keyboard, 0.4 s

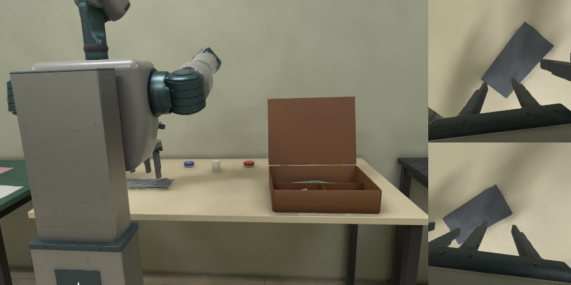R -290 452 1392, 2 99 15, 69 10 -72, 69. L -425 452 1486, 0 100 7, 63 5 -77, 69. Base. Camera 535, -1 23 97, 100 4 0

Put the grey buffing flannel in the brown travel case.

R> a22 f7 w11 k2 q13 l2 z9 L> d28 f7 w10 k2 q15 l1 z9
